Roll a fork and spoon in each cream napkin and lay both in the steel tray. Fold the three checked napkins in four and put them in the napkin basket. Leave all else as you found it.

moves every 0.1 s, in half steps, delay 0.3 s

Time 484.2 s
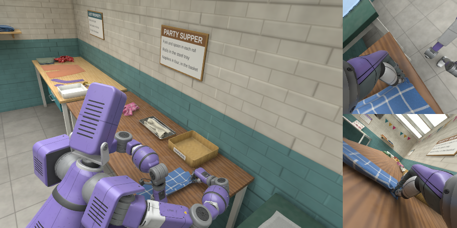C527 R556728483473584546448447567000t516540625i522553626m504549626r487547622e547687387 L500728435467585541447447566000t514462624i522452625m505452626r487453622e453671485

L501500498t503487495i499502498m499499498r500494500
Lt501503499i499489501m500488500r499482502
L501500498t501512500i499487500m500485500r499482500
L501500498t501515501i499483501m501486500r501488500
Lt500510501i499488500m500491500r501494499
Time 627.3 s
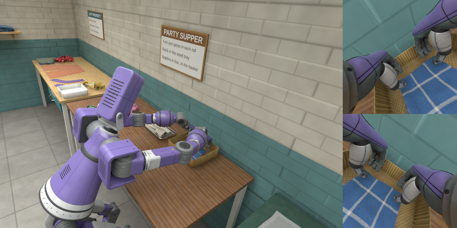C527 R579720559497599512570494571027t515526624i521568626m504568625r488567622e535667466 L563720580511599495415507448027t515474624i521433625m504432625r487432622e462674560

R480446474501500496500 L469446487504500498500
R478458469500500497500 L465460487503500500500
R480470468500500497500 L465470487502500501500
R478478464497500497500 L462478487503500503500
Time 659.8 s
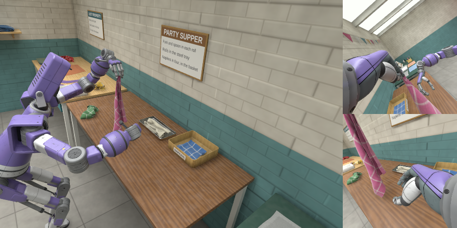C527 R452682526444571543553491585040t515519624i521574626m504575625r488574622e413664436 L428609571532582452454558567000t512452623i521449626m503452626r487453621e360643614

L500500500
hold
hold
hold
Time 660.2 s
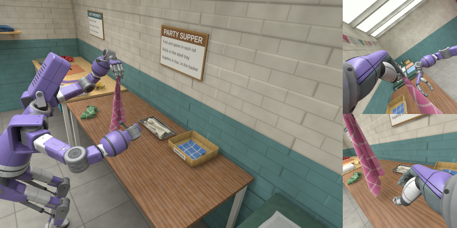C527 R452682526444571543553491584040t515519624i521574626m504575625r488574622e413664436 L428610571531582452455558568000t512452623i521449626m503452626r487453621e360642613

hold
hold
hold
hold
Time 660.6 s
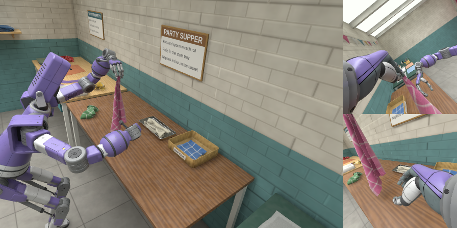C527 R452682526444571543553491584040t515519624i521574626m504575625r488574622e413664436 L428609571531582452455558568000t512452623i521449626m503452626r487453621e360642613

hold
hold
hold
hold
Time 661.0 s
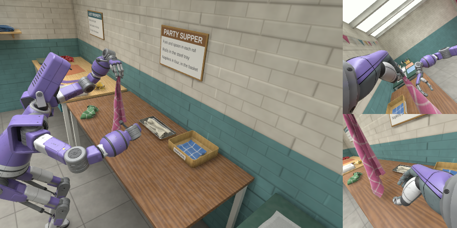C527 R452682526444571543553491584040t515519624i521574626m504575625r488574622e413664436 L428609571531582452455558568000t512452623i521449626m503452626r487453621e360642613

hold
hold
hold
hold
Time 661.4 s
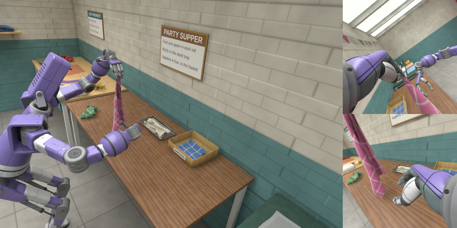C527 R452682526444571543553491584040t515519624i521574626m504575625r488574622e413664436 L428609571531582452455558568000t512452623i521449626m503452626r487453621e360642613

hold
hold
hold
hold
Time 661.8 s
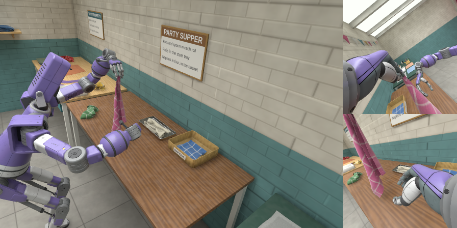C527 R452682526444571543553491584040t515519624i521574626m504575625r488574622e413664436 L428609571531582452455558568000t512452623i521449626m503452626r487453621e360642613

hold
hold
hold
hold
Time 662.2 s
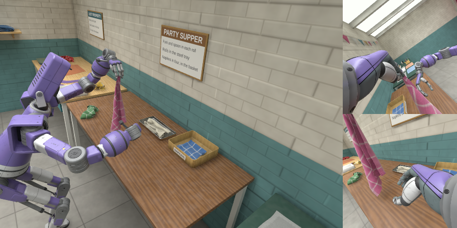C527 R452682526444571543553491584040t515519624i521574626m504575625r488574622e413664436 L428609571531582452455558568000t512452623i521449626m503452626r487453621e360642613

hold
hold
hold
hold
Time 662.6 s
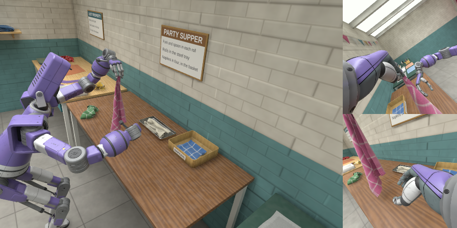C527 R452682526444571543553491584040t515519624i521574626m504575625r488574622e413664436 L428609571531582452455558568000t512452623i521449626m503452626r487453621e360642613

hold
hold
hold
hold
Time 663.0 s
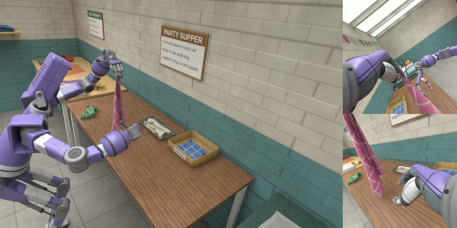C527 R452682526444571543553491584040t515519624i521574626m504575625r488574622e413664436 L428609571531582452455558568000t512452623i521449626m503452626r487453621e360642613

hold
hold
R497500503500504503500t500503500i500496500m500497500r500496500
R494498508502510504500t500505500i500494500m500495500r500494500
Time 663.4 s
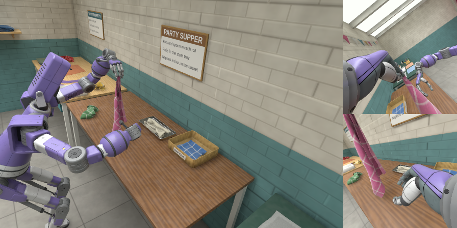C527 R452682526444571543553491584040t515519624i521574626m504575625r488574622e413664436 L428609571531582452455558568000t512452623i521449626m503452626r487453621e360642613

R493498512502518504500m500495500
R490498515503524503500t500504500m500495500
R489498520502528504500t500501500i500497500m500499500
R488498521503530505500t500508498i500494498m500498499
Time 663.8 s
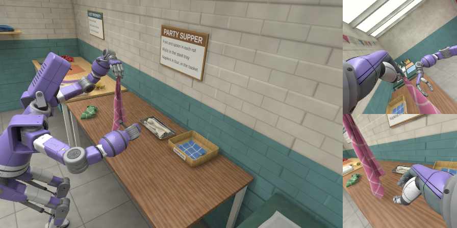C527 R451682528445569547559492581031t515523624i521569626m504570625r488569622e412664434 L428609571531582452455558568000t512452623i521449626m503452626r487453621e360642613

R488496521503532505500t499500500i500499500m500499500
R486496520505532504500t500505499i500498499m500497499e486480479
R485496521505530504500t500498501i500503500m500500501
R485496521503530505500
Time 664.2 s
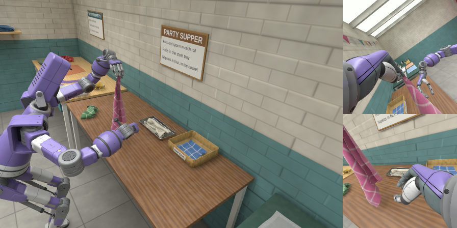C527 R449681532454566559575492566023t515528623i521564625m504567625r488568622e408663429 L428610571531582452455558568000t512452623i521449626m503452626r487453621e360642613

R488498521503530505500i500503501
R487496523503530505500
R487498523503530505500
R484496523503530505500
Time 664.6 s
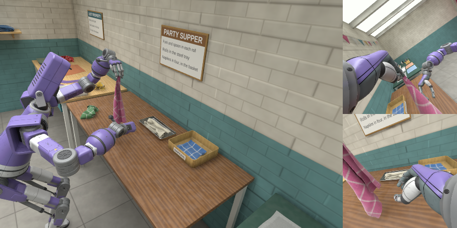C527 R446680537466563570587493548026t515527624i521567625m504567626r488568622e406658426 L428610571531582452455558568000t512452623i521449626m503452626r487453621e360642613

R487496523503532505500
R487496523503532505500
R488496524503532505500e517506524
R488496524503530505500e518502528 Le495498503
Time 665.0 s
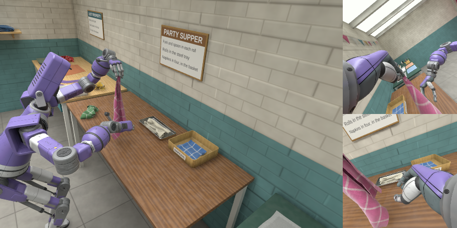C527 R444679542480561577596496528026t515527624i521568625m504567626r488568622e407657427 L428609571531582452455558568000t512452623i521449626m503452626r487453621e360642613

R488494521505528504500e519504531
R490494518505524504500e517504530
R493500512503518503500e512500523
R494498511503514503500e510502519
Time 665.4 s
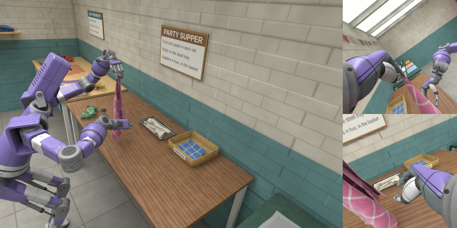C527 R442678547495558581600498507026t515527624i521568625m504567626r488568622e410658432 L428609571532582452455558568000t512452623i521449626m503452626r487453621e360642614

hold
hold
hold
hold
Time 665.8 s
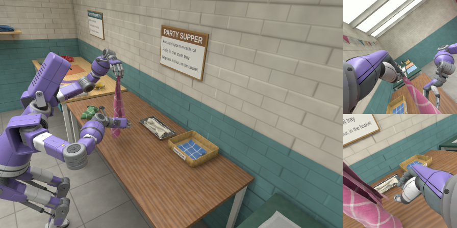C527 R441678549502557582600501497026t515527624i521568625m504567626r488568622e413659436 L428610571531582452455558568000t512452623i521449626m503452626r487453621e360642614

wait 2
R496498505501504498500t500503500i500497500m500497499r500496500
R491496511504510498500t500505499i500497499
R485496519506514499500t500501500i500498500
R485496521508518499500t500504499i500497499
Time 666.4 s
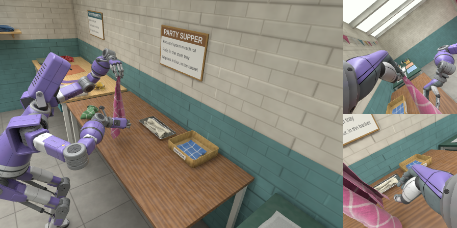C527 R441678549503556582600500497026t515527624i521567626m504567626r488568622e413659436 L428609571531582452455558568000t512452623i521449626m503452626r487453621e360642614

R484498526511522499500t501510497i500494498m500497499
R486500527513522497500t500500501i501500500m501500500
R488502527510516498500t500503500i500499500m500499500
R494504526506508499500t499494502i500503502m500501501e511504537
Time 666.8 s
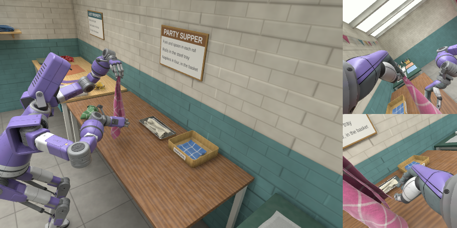C527 R438677553512552584599500486018t515531623i520563625m504565625r488564622e416661444 L428609571531582452455558568000t512452623i521449626m503452626r487453621e360642614

R500508526i500502501e507500532
R504512527
R508518525
R511516522
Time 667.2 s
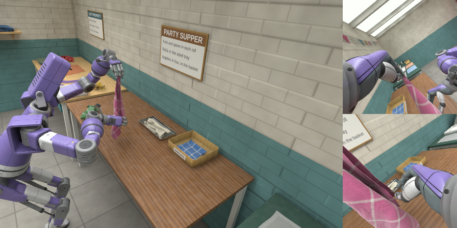C527 R437677559521547586597500476017t515532624i521563625m504564625r488564622e419663453 L428609571531582452455557568000t512452623i521449626m503452626r487453621e360642614

R507514516
R507510511
hold
R502502501
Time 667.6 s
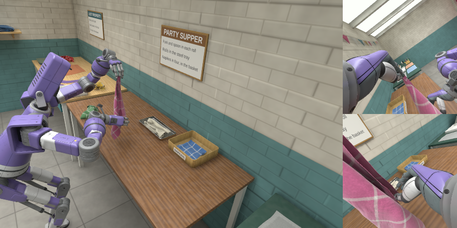C527 R438681564521547586597500476020t515530624i521564625m504564625r488564622e420665457 L428610571531582452455558568000t512452623i521449626m503452626r487453621e360642614

hold
hold
hold
hold
Rt500505500i500496500m500496500r500495500
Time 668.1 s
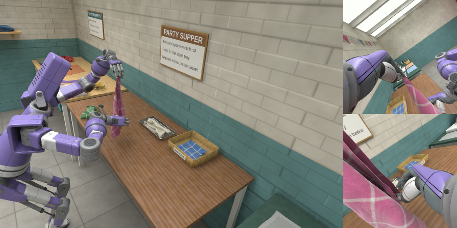C527 R439682565521547586597500476020t515530624i521564625m504564625r488564622e420665457 L428609571531582452455558568000t512452623i521449626m503452626r487453621e360642614

R499500502t500506500i500495500m500495500r500494500
Rt500506500i500494500m500495500r500494500
Rt500505500i500494500m500495500r500494500
Rt500505500i500494500m500495500r500494500
Rt500505500i500494500m500495500r500494499
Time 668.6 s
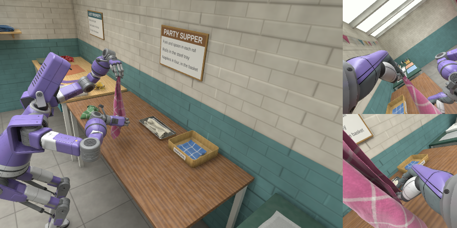C527 R439682565521547586597500476010t515535625i521560626m504560625r488559622e420665458 L428609571531582452455558568000t512452623i521449626m503452626r487453621e360642614

Rt500505500i500494500m500494500r500494499
Rt500506500i500493499m500494500r500495500
Rt500507499i500493498m500494499r500496500
Ri500495499m500496499
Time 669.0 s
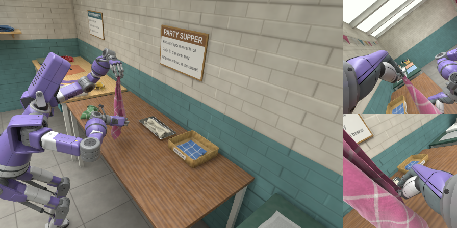C527 R439682565521547586597500476000t515540625i521553626m504553626r488551621e420665458 L428609571531582452455558568000t512452623i521449626m503452626r487453621e360642614

Rt502514495i499492497m501495497
Rt503522492i498487495m501493496
Rt503526489i498484493m501492495
hold
R497500500
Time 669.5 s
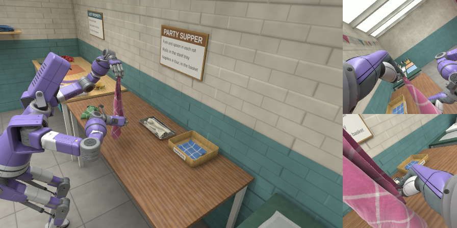C527 R439682565521547586597500476000t514540626i522551626m504551626r488547621e420665458 L428609571531582452455558568000t512452623i521449626m503452626r487453621e360642614

hold
hold
hold
hold
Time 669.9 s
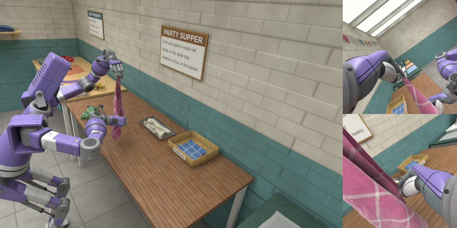C527 R438682565521547586597500476000t515541625i524549625m504552626r488547621e420665458 L428609571531582452455558568000t512452623i521449626m503452626r487453621e360642614

hold
hold
hold
R502490494496498499500 L499500502500496500500
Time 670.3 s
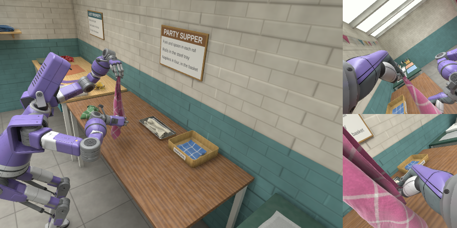C527 R438682565521547586597500476000t515541625i524549625m504552626r488547621e420665458 L428609571531582452455558568000t512452623i521449626m503452626r487453621e360642614

R506478487491496498500 L496500505500492500500
R508464478490492497500e496464471 L496500507502486501500
R509460474485488496500e493458461 L497500510502482501500
R513454469484486495500e489454460 L494500511502480501500
R513452469481486495500i495487494 L493502512502480501500
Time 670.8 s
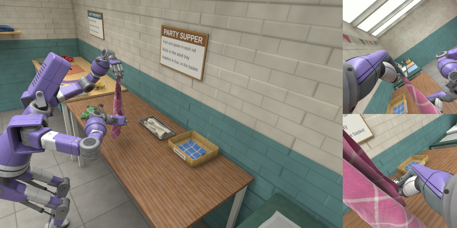C527 R439679563520550584598498478000t515542625i524549625m504552626r488547621e419661455 L428610572533582453452557567000t512452623i521449626m503452626r487453621e358642615

R513452469481486495500 L493502512503478503500
R510454469481486495500 L494502513503478503500
R511454468481486495500i499485494m501490496 L493502512503478503500
R508456471481486495500 L490502512502478501500
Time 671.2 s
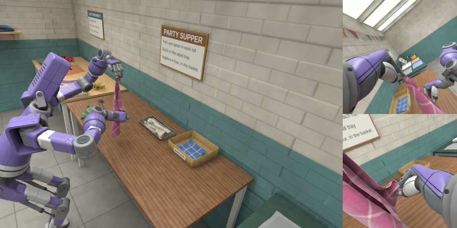C527 R441670557514560579599493488000t514542625i522550626m504552626r488547621e417653447 L427610574539583460443556560000t512452623i521448626m503452626r487453621e354643619

R507458472482486493500 L490502512502476501500
R503462474482486493500 L490504512502478501500
R504462473481488492500 L489504514502476504500
R504462473479490491500e487468487 L487506513502476504500
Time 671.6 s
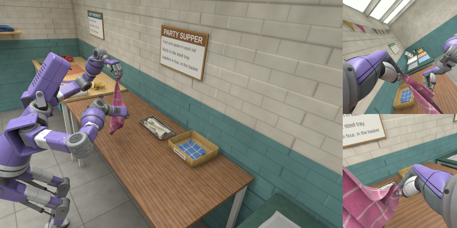C527 R443661550509569571599488500000t513541625i519550625m504553627r488547621e414647441 L425610577543584468432554550000t513451623i521447626m503452626r487453621e349643623

R500464474479490488500 L486510514502476504500
R500462474477492487500 L486516517502474504500
R500464474479492488500 L486518517501476506500i499517493
R500464474479490488500 L485520516501476506500
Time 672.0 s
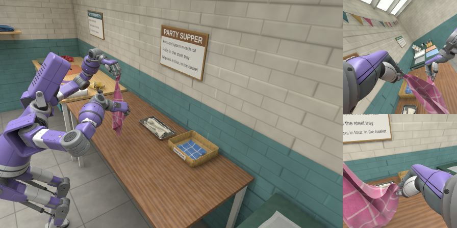C527 R444653544508578562598482510000t513541625i519550625m504553627r488547621e412641438 L423612581546585477424552538000t513452623i521447626m503452626r487453621e345642626

R497466475479490488500 L485522516502476504500
R496470476477492487500 L485524516502474504500e471496513
R496474479477492487500 L486526517501474506500
R495476481479490488500 L486528517501476506500
